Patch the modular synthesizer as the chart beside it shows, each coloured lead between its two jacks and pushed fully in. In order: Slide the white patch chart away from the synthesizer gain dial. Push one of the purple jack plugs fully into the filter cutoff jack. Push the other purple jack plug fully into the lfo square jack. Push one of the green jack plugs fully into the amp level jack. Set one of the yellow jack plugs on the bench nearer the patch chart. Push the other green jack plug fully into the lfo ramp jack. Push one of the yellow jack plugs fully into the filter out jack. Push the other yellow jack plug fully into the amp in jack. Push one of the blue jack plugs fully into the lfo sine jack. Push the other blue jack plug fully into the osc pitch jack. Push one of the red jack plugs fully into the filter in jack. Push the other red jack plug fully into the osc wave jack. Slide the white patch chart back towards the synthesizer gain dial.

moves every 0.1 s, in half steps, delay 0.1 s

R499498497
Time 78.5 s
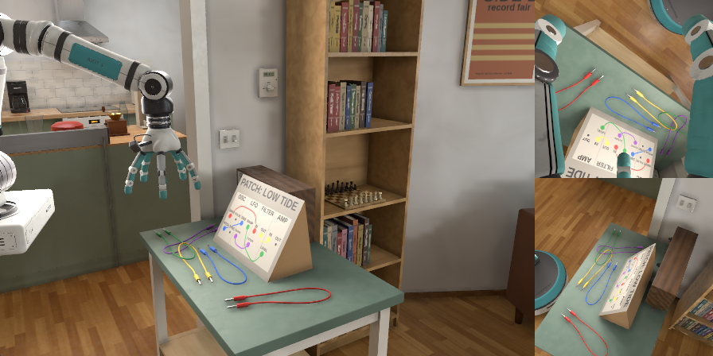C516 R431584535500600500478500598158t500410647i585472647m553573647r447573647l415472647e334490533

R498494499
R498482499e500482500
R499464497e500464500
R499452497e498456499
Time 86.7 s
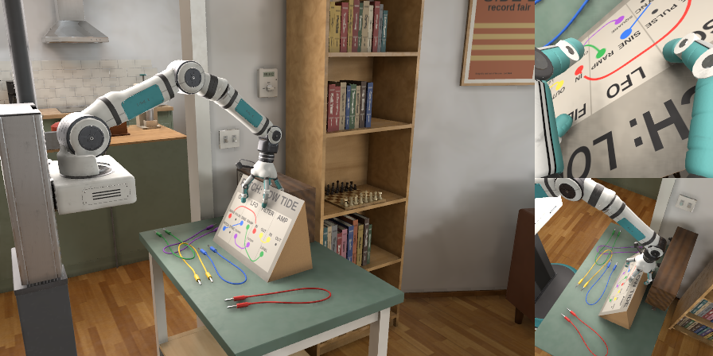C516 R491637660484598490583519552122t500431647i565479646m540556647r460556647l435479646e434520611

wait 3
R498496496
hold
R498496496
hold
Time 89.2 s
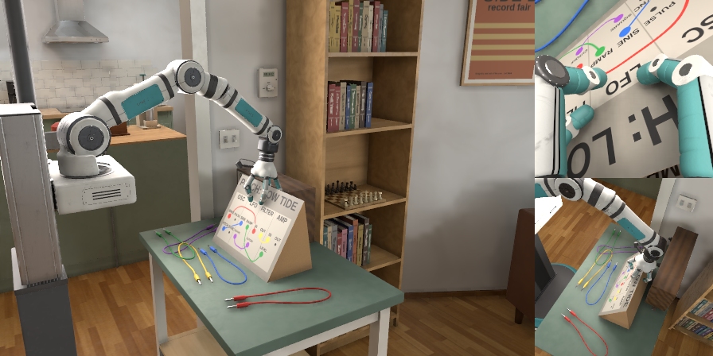C516 R491636660484598490583518553075t500463644i534483644m528541646r472541646l466483644e434520611

Ri518503504r499496501l482502504
Ri514502502m500496500r500495500l486502502
Ri510504501m500495500l490504501
Ri507505500r500494500l494504500
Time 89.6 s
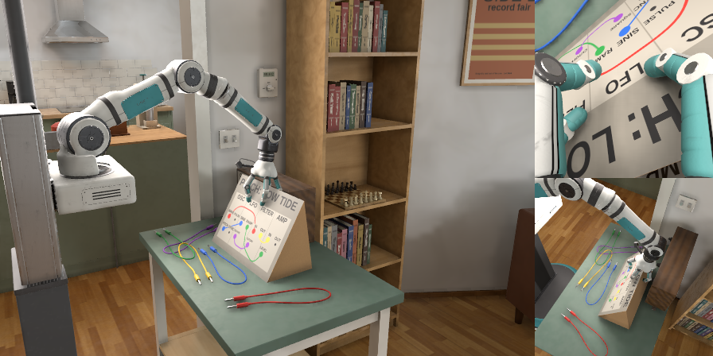C516 R491636660485598490583518553083t500452647i548482647m528541647r472542647l452482647e434520611

Rm500494499r500494499l496505499
Ri503506499r500493499l498505499
Ri501507499m500493499l500505499
Ri500507499r500492499l501506500
Ri499508500m499493499l502507500
Ri498508500m499492499r500491499l503507500
Ri497509500l504507500
Ri496509499m499491499r500490499l505508499
Ri495510499l506508499
Rr500489499l507509499
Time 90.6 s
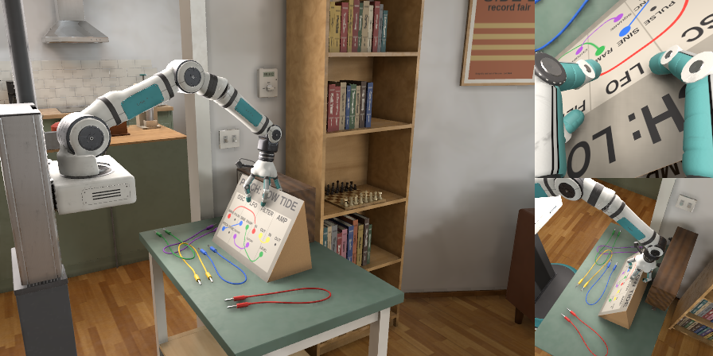C516 R491636660485598490583518553083t500452647i550483647m529541647r472541647l450483647e434520611

Ri494511499m499490499
Ri493512498l508510498
Ri492512498m499489498r500488498l509510498
Ri491512498l510510498
R498502493i491513497m499488498r501487498l510511498
R498498489500500500500i490513497l511511498
R499492482500498500500i489514497r500486498l511511497
R503492475500496500500m498487498l510512497
R510494470501494498500m498486498r501485498l509512497
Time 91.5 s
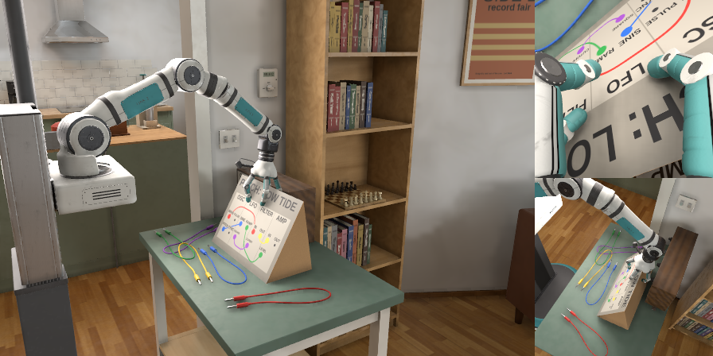C516 R491635657484598490582519554083t500452647i547484646m529542647r471541647l454483647e434518610

R518496461501492498500i491513498
R526496454501486498500m499485497r501485497l508513497
R531496454501480498500m499484497
R537498453500476500500i491512497l508514497
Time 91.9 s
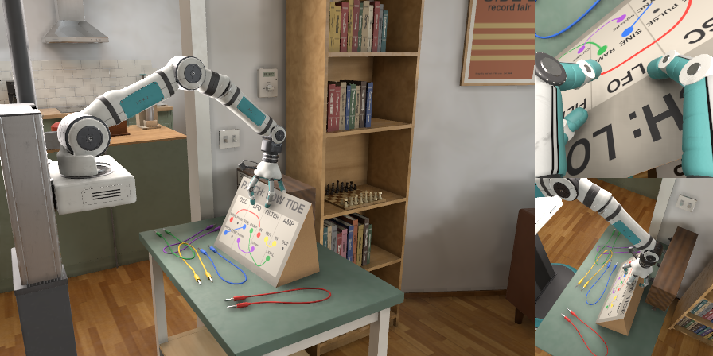C516 R496635649485598489578519560083t500452647i546485647m528542647r471540647l455483646e436517606

R540498455500472500500m498483497r502485497
R545498456501472498500l507515498
R549496457501472498500m498482496r502484496
R556498454500474497500l506516497
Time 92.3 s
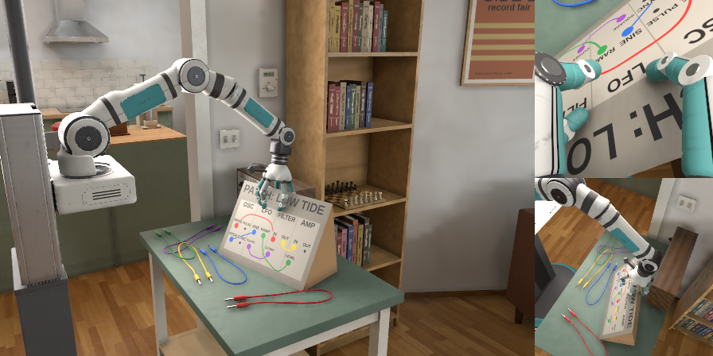C516 R505635640487598486564519574083t500452647i544486646m529542647r471540647l456483646e439519603

R562498456501476498500m498481496
R568498458501476498500i495511498l504516497
R567498462501474498500m497481496l503517498
R562500469501472498500i497511499m497480496l501517498
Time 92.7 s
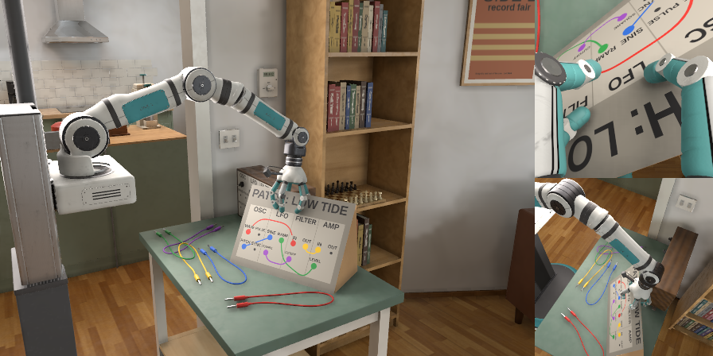C516 R521635630491598484547519586081t500452647i542486646m529541647r472538646l459483646e446527598

R556500474501472498500i498510499m497480495l500518498
R549500481501472498500i499510499m496480495l499518498
R537502490501472498500i500510499m496479495l498518498
R525502493501472498500i501509499l497519499
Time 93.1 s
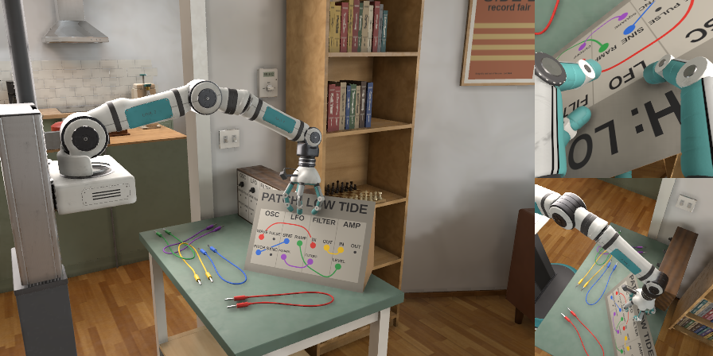C516 R531634626494598482532519593081t500452647i541487646m529541647r471538646l459483646e449534597

R513502499501470498500i502509499m496479495r502487497l496519499
R503502502503470500500i503509500l495520499
R495502506502470501500i504509500m496478495r503488498l494520499
R492502504500470500500i505508500l493520499
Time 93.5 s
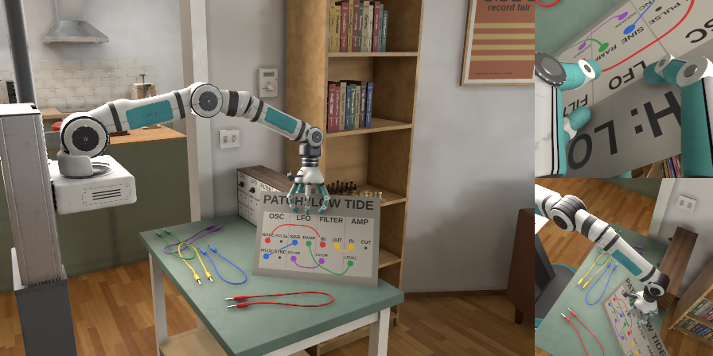C516 R534634626498598481512519597081t500452647i541487646m529541647r471537646l459483646e450536597

R491502506502470501500i506508500m496478494l492521498
R488502503502470501500i507508500m495477494l492521498
R486502502502470501500i507508500r503488498l491521498
R486502502502470501500i508508501
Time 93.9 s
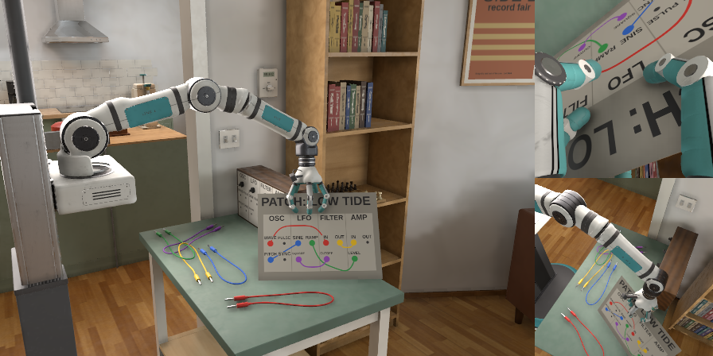C516 R533634627502598481492519598081t500452647i542485646m529539647r471539647l457485646e448533597

R486502499502472501500i508510501r503487498l493519498
R486502499502472501500i509510501r504487497l493519498
R487502498502470501500
R485504497500470503500i509511500r505486497
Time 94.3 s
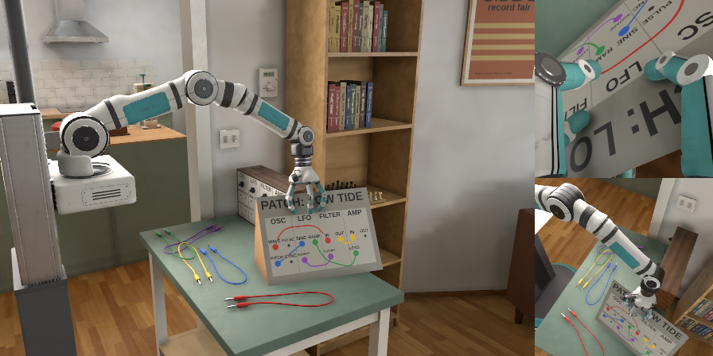C516 R531634628506598482473519594081t500452647i544484647m528538646r471540647l455486646e446527597

R486504495500470503500
R486504495502472501500l493519499
R489504495502476501500
R491504496500480500500r506487497
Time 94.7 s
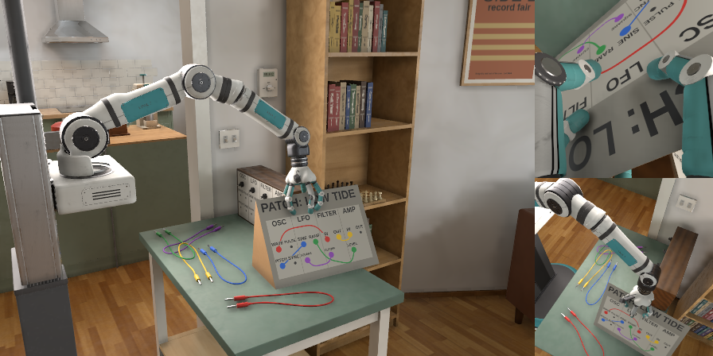C516 R530634627509598484456519588080t500452647i546485647m527539646r470539647l455485647e445523597

R491504496499482502500
R492504497500486503500m497479495r507487497
hold
Rl492519498
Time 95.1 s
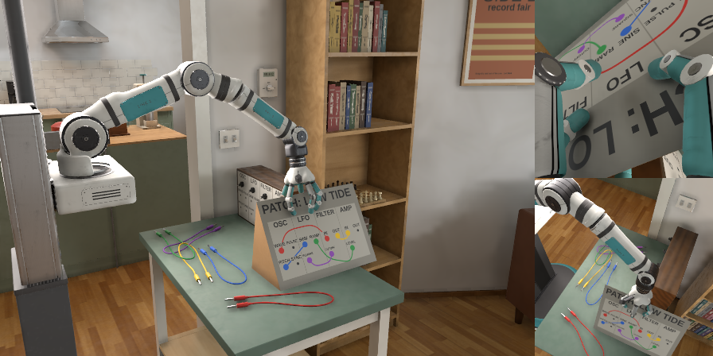C516 R529634627511598484448519583080t500452647i547486647m527539647r471539647l455485647e444521596

Ri505509500
Rm498478495
R500498497500500500500i504509500m498478494r507487496
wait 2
Ri502511500l493517498
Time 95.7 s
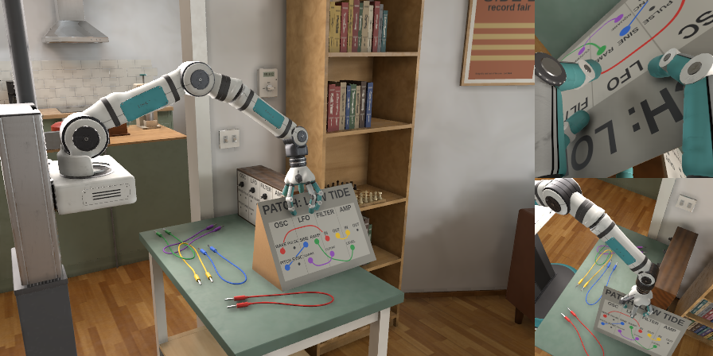C516 R529634626511598484449520584080t500452647i548484647m529538647r473539646l453487647e444521596

R500498497500500500500i502511499m496480494
Rl494516498
R498498499i501512499
Rm495482495l495515498
Ri501513499r504486497l495514498
Rt500496500i505512499m497486496r501489498l492513499
Rt500492500i509511498m499490497r498492498l488511498
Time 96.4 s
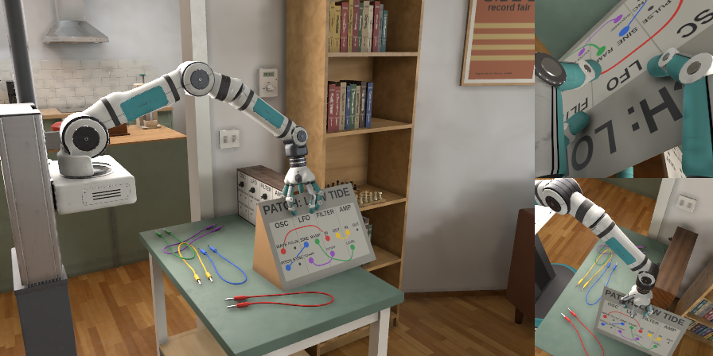C516 R529634626511598483450520584080t500452647i547483647m530537646r473540646l452487646e444521596

Rt500489500i513510498m502494498r495496499l484509498
Rt500491500i516509498m504497498r493499499l482507498
Ri515507499m505499499r492500500l485507498
Ri513506499m505500499r492501500l490503499
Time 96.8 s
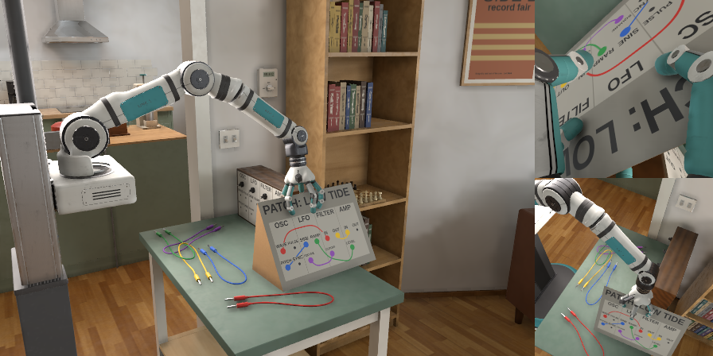C516 R529633626512598483449520584091t500441647i556486646m531539646r469541646l439490645e444520596

Rm505502500r493502500l495501500
Ri507506500m504503501r495503500l499499501
Ri504505500m504504501r496503500l501498501
Ri502504500m504504501r497503500l503497501
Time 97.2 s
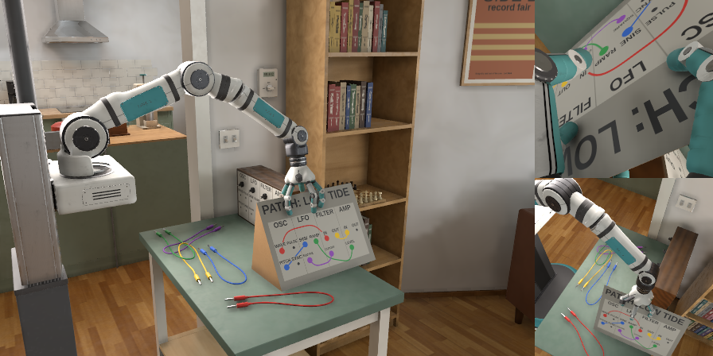C516 R530633626511598484449520584100t500440647i565488646m536542646r462544646l433490645e444521596

Ri499502500m503504500r502504500l507495501
Ri497501501m499504501l508494501
Ri496500501m497504501r503503501l507494501
Ri495499501m497503500l504496500
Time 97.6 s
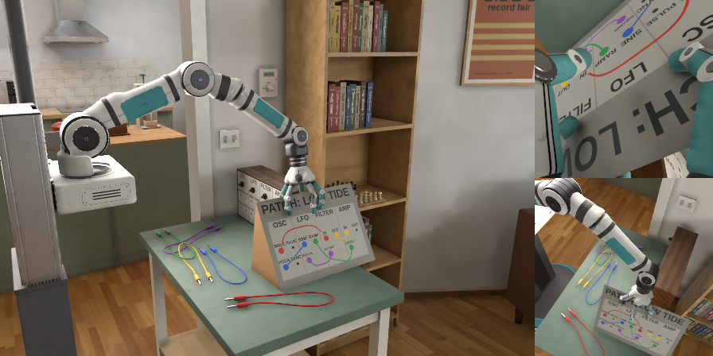C516 R529634626511598483449520584105t500440647i565488646m538547647r463548646l439484647e444521596

R496496499502498501500i495499501
R493492500502494501500i495498500r501500500
R492482501502496501500i495498500
R493472502i497495500
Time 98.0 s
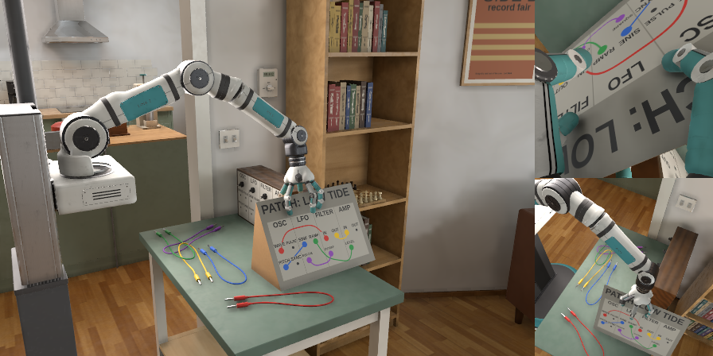C516 R528633627511598484447519582105t500440647i560486647m536549646r464549647l442481647e444520596

R495458504
R494444505
R493428510
R490420510
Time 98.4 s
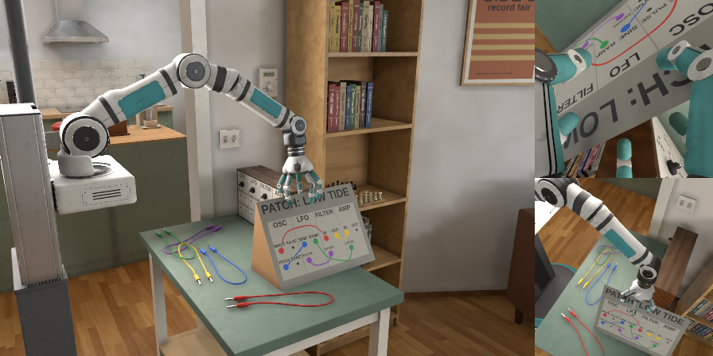C516 R527623628510598485447519582105t500440647i557482647m536549646r464549647l442481647e441515596

R491438509
R496470502
R498494499
hold
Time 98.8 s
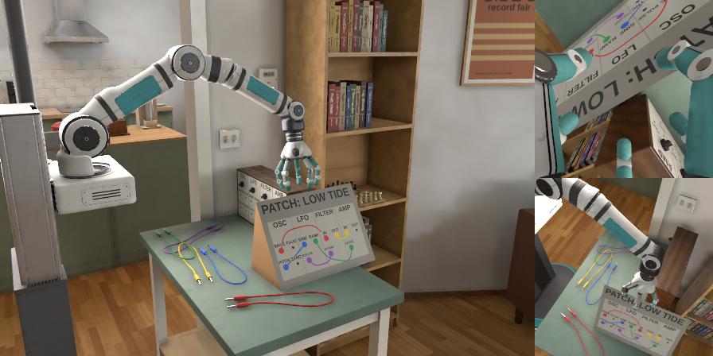C516 R526612630510598485447519583105t500440647i557482647m536549646r465549647l442481647e438509595

hold
hold
R494488501504508498500t500502500i498500500m499498500r501498500l502501500
R491476506508518496500t500505500i495501500m496495500r503495500l505502500
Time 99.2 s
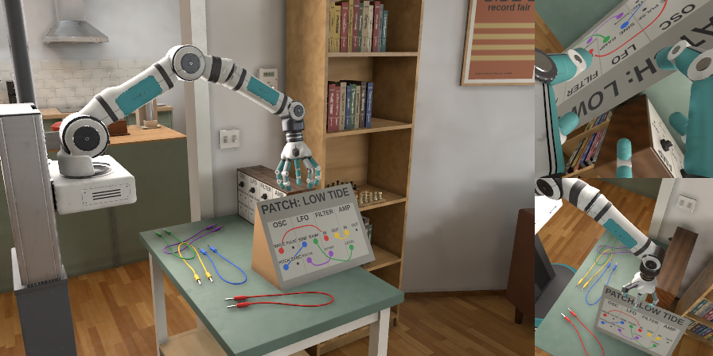C516 R526613630510598485447518583105t500440647i557482647m536549646r465549647l442481647e438509595

R483472510511526495500t500509500i492503500m495493500r505493500l509503500
R477472515512532497500t500511500i490504500m493491500r506491500l511503500
R473478520512534497500t500511500i489504500m493491500r507491500l511503500
R472482522514534498500t500511500i488504500m493490500r507490500l511503500
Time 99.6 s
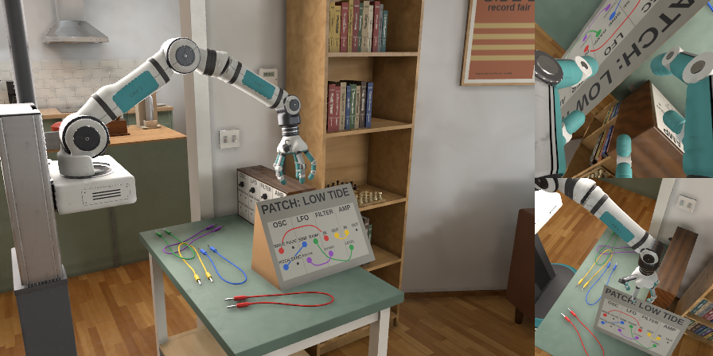C516 R522607634511599491466512593086t500450647i549484647m530541646r470542647l451484647e434504594

R469490522513534499500t500511500i488503500m493490500r507490500l511504500
R466496522513534499500t500511500i488504500m493490500r507490500l512504500
R464500526513534499500t500511500i488504500m493491500r507490500l512504500
R461504526513534499500t500511500i489504500m493490500r507490500l512504500
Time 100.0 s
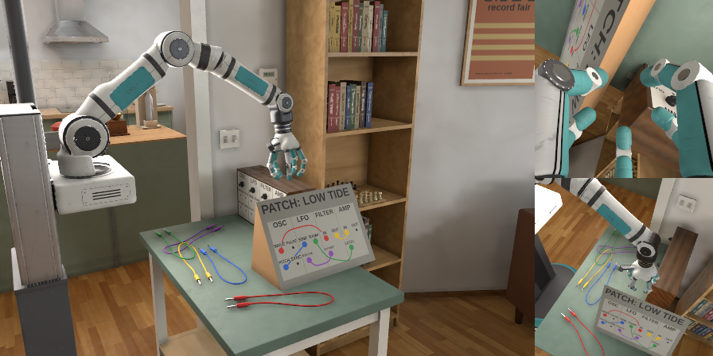C516 R515606639510599498492503600059t500463647i535489647m522530647r478531647l464488647e430499594

R460510528512534501500t500505498i494502498m497495498r504495498l506502498
R460514528513534502500t500513494i482506492m489485492r511485492l517506492
R460516528514534501500t500502500i498501500m499499500r501498500l502501500
R459520525513534499500t500501500i497501499m498498499r502497499l503501499
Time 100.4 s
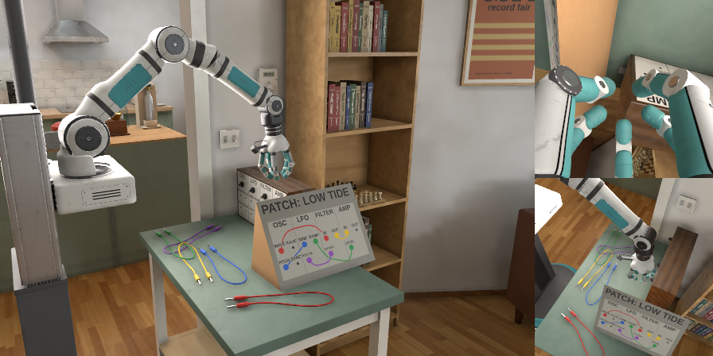C516 R506609647510599505522492597029t500477643i520494643m513518643r487517643l479493643e425495595

R458524527512534501500t500507497i489503495m493491496r507491495l511503495
R460524528513534502500t500498501i503499502m502502502r498503502l497499502
R458526527514534501500t500504499i495501498m497496499r503496499l505501499
R457528525513534499500t500494504i509497505m505507505r495508505l491497505
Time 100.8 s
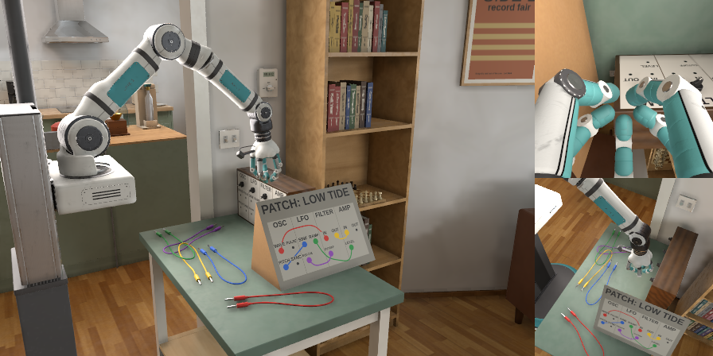C516 R498614653512599511543485589026t500477644i518494643m512516643r488516643l481494643e423494596

R458528524512534501500
R459528525513534502500
R459528525514534501500r498502501
R458528524514534501500m501501500
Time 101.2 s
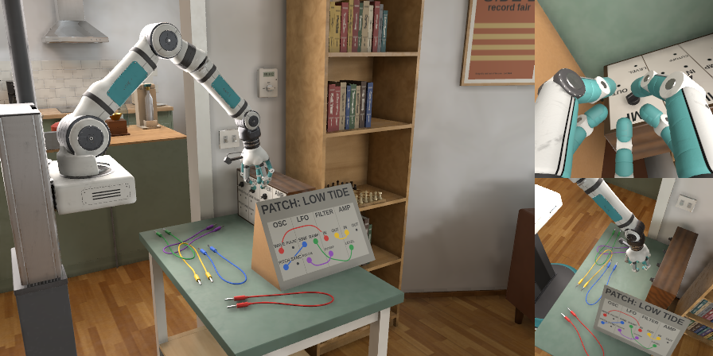C516 R489621659515597517565478573037t500473647i525492647m515521647r485521646l475492646e420494599

R458530524513534502500
R458530524513534502500
R458530524514532501500i501500500
R458530524516532502500
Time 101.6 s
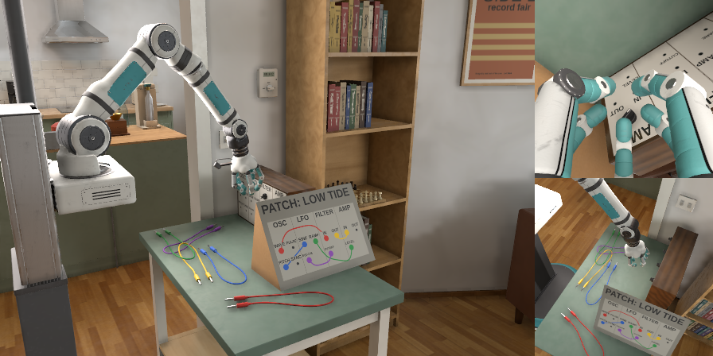C516 R480628665519596522581472551038t500473647i525492647m516522647r484521647l475492647e418494602

R459530522516532502500
R459532522516532502500
R460530520518532503500
R460530520519532504500
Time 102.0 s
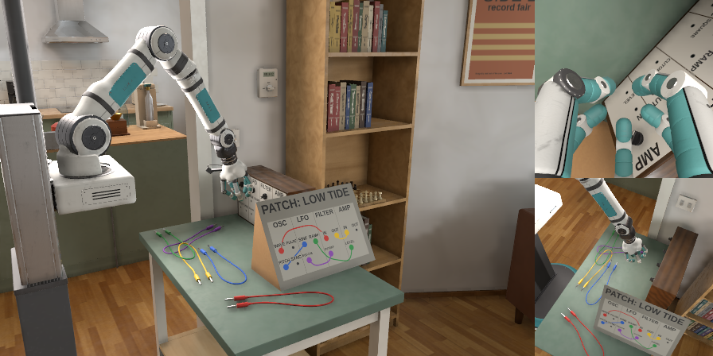C516 R471635671524593528591469526038t500473647i526492647m516522647r484521647l474492647e415495607

R459530519518532506500
R460530520518532506500
R460530520519530504500
R460530518521528505500
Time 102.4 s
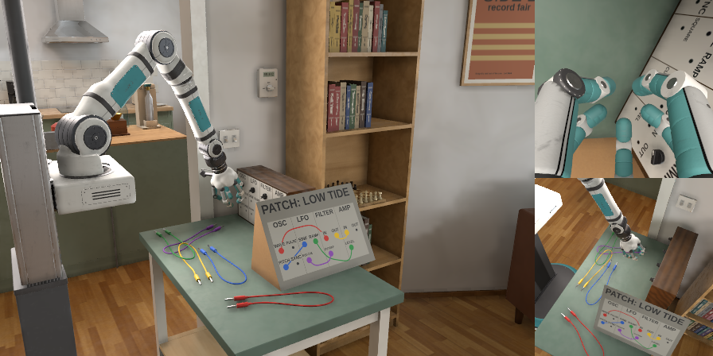C516 R463642676527590534596471499038t500473647i526492647m516522647r484521647l474492647e413498612

R459528519522528507500
R459528519523528509500
R461530516523528509500
R461528516523528509500
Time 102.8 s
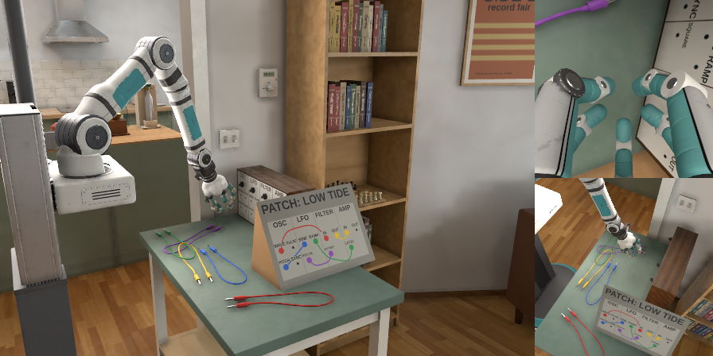C516 R453650681531585543594481471038t500473647i526492647m516522647r484521647l474492647e411504619

R464526516523526509500
R462526514523526509500
R463526513523526512500
R463526513523524512500
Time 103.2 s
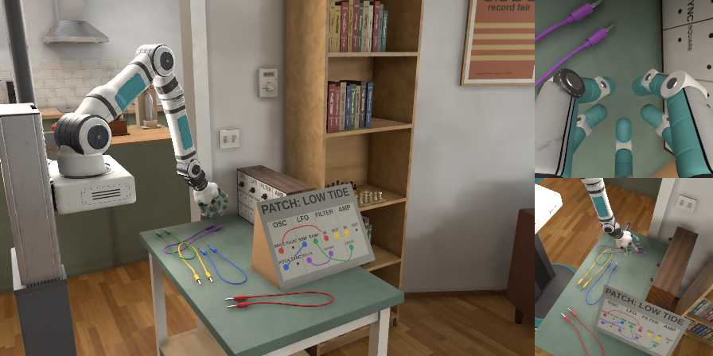C516 R446655685534580550588493452038t500473647i526492647m516522647r484521647l474492647e409508624

R465524514525524511500
R465522514526524512500
R467520511523522512500
R471516509519518511500
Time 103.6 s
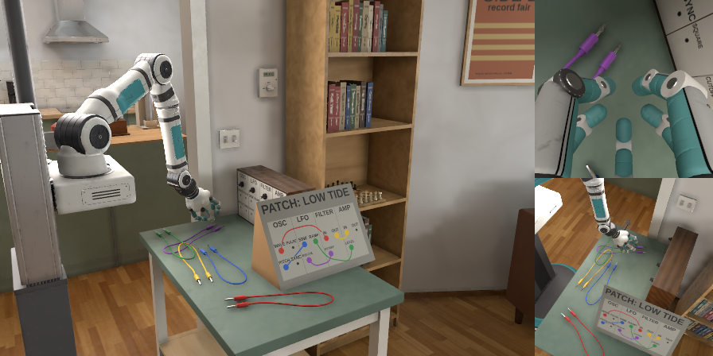C516 R439661688536573557577511437038t500473647i526492647m516522647r484521647l474492647e406515630

R478510506516514509500
R485506504512510507500
R492504501
hold
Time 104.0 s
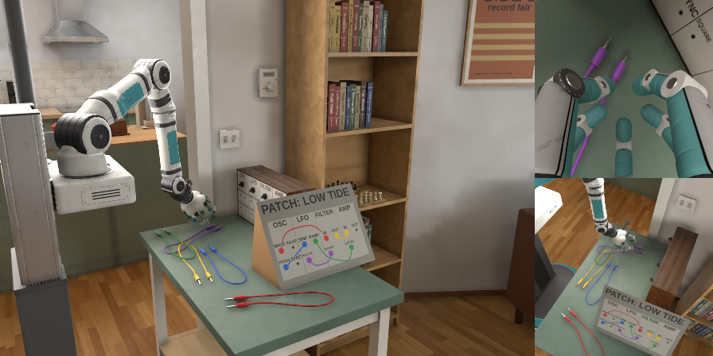C516 R434663690538570561570522432038t500473647i526492647m516522647r484521647l474492647e403519634

hold
R500496497
Rt500510500i493502500m496494500
Rt500511500
Rt500511499
Rt500506499i493502499m496495499
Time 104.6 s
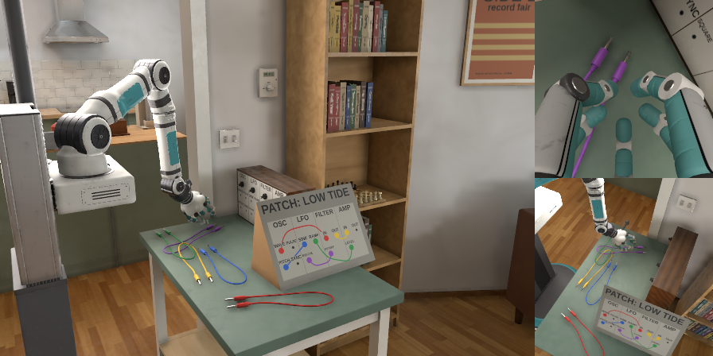C516 R434663690538570561570522432030t500480647i522493647m514518647r484521647l474492647e403520634

Rt500503500m497496500
hold
hold
hold
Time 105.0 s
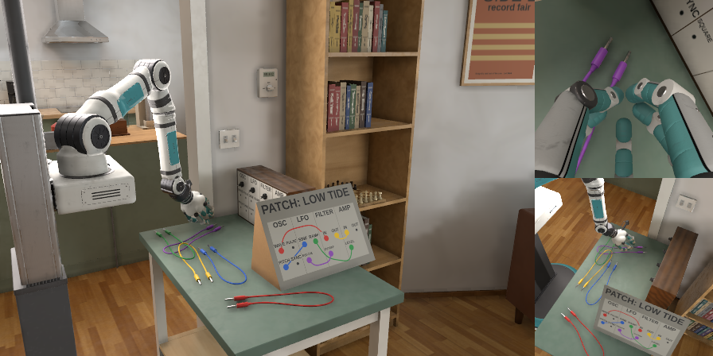C516 R434663690538570561570522432022t500486647i515495646m510513647r484521647l474492647e403520634

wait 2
R510508517
R523522537
R532534548
R534540552501498498500
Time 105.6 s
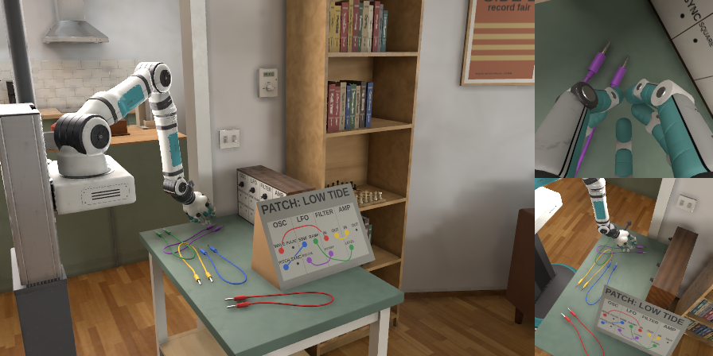C516 R437666694538570561570522432022t500486647i515495646m510513647r484521647l474492647e404523635

R527542544
R519538531
R511530518
R507526510
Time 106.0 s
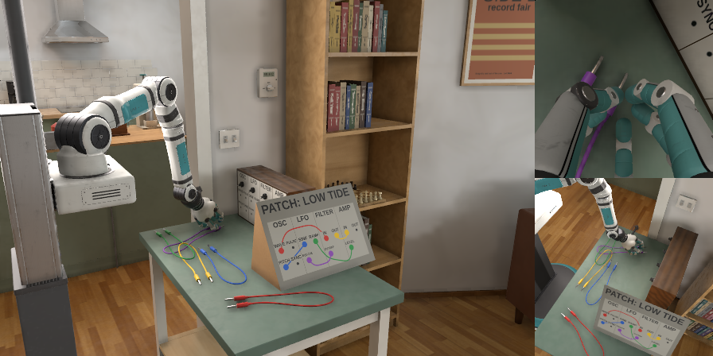C516 R443675705538569562570522432022t500486647i515495646m510513647r484521647l474492647e407534638

R502520504
R500514500
R500506497
R500502497
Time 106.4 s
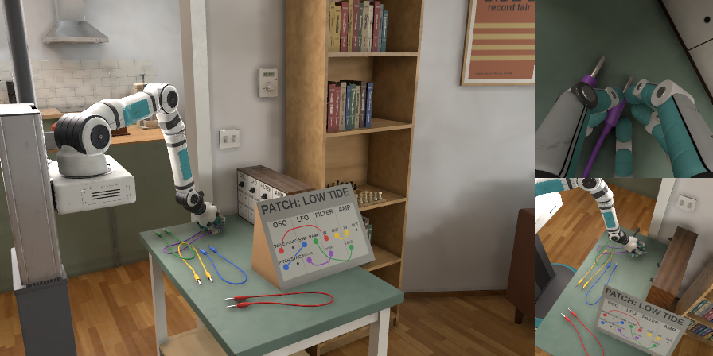C516 R444680706538569562570522433021t500486647i515495646m510513647r485521646l475491646e408540639

Rr498501501l498501501
Rr497502502l497502502
Rt500498500r500499501l500501501
R500502497r502496501l503502501
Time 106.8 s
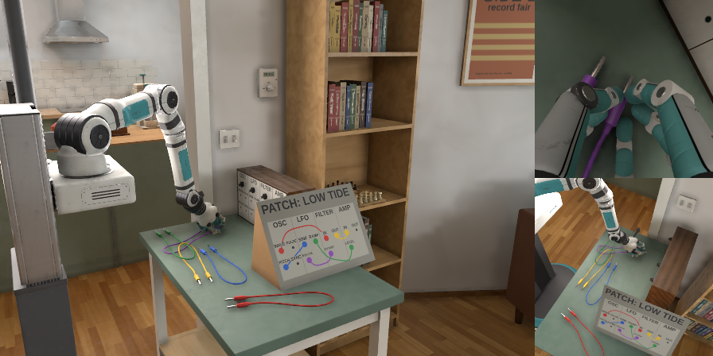C516 R444680706538569562571522433021t500486647i515495646m510513647r486521646l476491646e408540639

R500506497r502496500l504502500
R500506497502502501500r502496500l504502500
R500504497r499500500l504503500
R500504497
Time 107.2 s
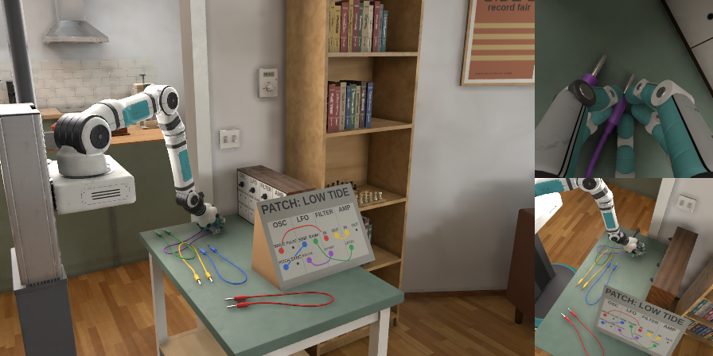C516 R444681706538569562570523432019t500484647i515495646m510513647r490517646l482492646e408541639

R498504499r500496501l503504501
Rr500495501
Rr499494501l501504500
Rl500505500
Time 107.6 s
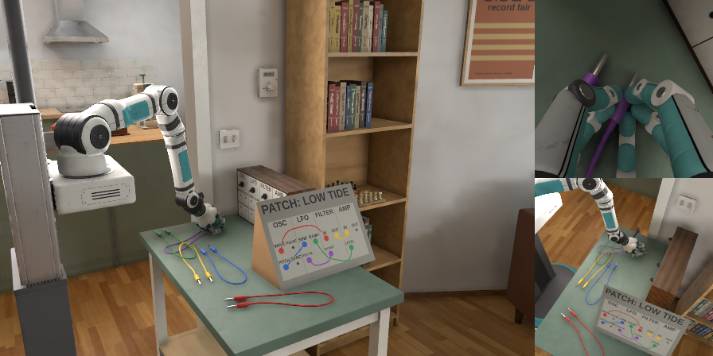C516 R444682706538569562570522432017t500484647i515495646m510513647r493516647l485492647e408541639

Rr497494500l500506500
Rr496494500
Rl499507500
R498496499500504500500r495493499l499508499
R498492499500508500500
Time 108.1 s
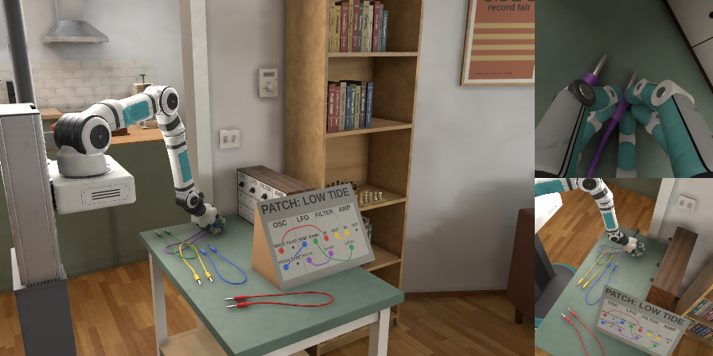C516 R444682706538569562570523432017t500484647i515495646m510513647r494516648l486492647e408541639

R500488497500510500500r494492498l499509498
R505484494499512502500
R526482484497518500500r496491497l503509497
R552482473497524500500r497490496l504510496
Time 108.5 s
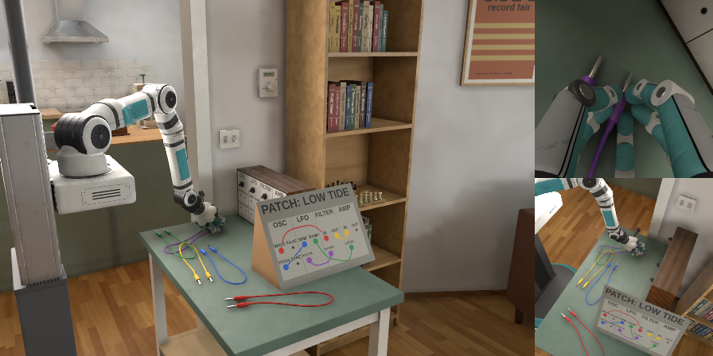C516 R444680706542570558564523427018t500484647i515495646m510513647r490516649l481493648e406539640

R572478466497528500500r498489496l506510496
R581472460498530499500r498489496
R585466458498528499500r498488495l507510495
R581466460500526500500l507511495
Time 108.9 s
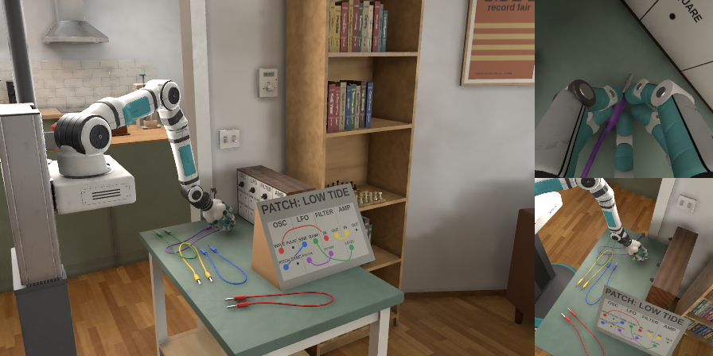C516 R461675698553571546546521414018t500484647i515495646m510513647r489516648l481493648e412534635

R568474468500524500500r499487495l508511495
R554480477500520500500r499487495l508512495
R541488488500514500500r499486495l509512494
R529494494502510501500l509512494
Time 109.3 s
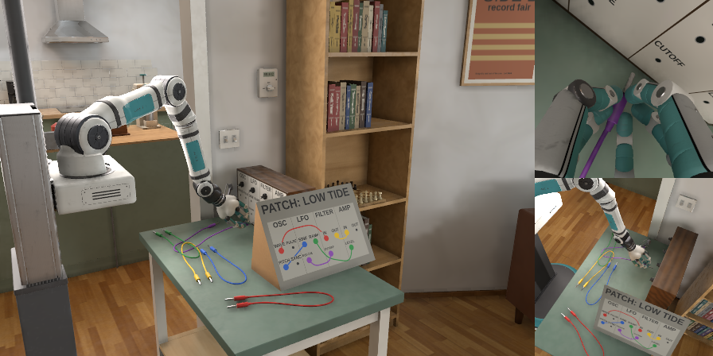C516 R475670692559571538533521408018t500484647i515495646m510513647r490516648l482493648e416532633

R515498496r499485494l510512493
R505496496500502500500l510513493
Rr499485494l510513493
Rr499484494l511514493
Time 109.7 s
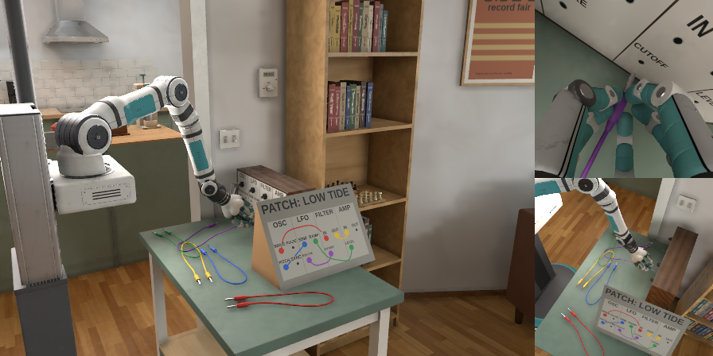C516 R479670692560572535529522407018t500484647i515495646m510513647r490515647l483493648e417533632

hold
R501498498r499483493l511514492
R504498501499502502500
R509498504499504502500l511515492
